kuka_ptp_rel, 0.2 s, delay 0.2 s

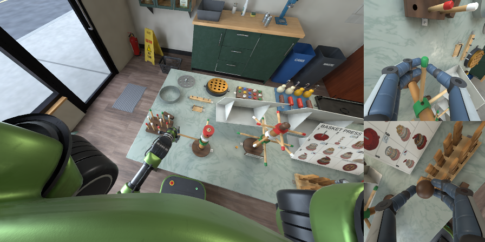R joints 88 25 80 67 -107 70, 268 -757 214, 51 -19 -84, -75 -57 -33, 28, tips 0 -23 145, 12 22 146, -12 22 146. L joints -22 -32 128 -19 -28 -154, 415 104 158, 48 -18 -86, 86 -11 50, 8, tips 0 12 145, 12 -14 147, -12 -12 146. Torso joints 729. Base. Camera 96 11 898, 49 10 -86, 20 -98 0

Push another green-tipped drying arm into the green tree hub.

R: GRIP(12.6)
L: PTP_REL {A1 -1.60, A2 0.27, A3 -0.02, A4 -2.61, A5 -0.81, A6 2.77}
L: GRIP(0.0)
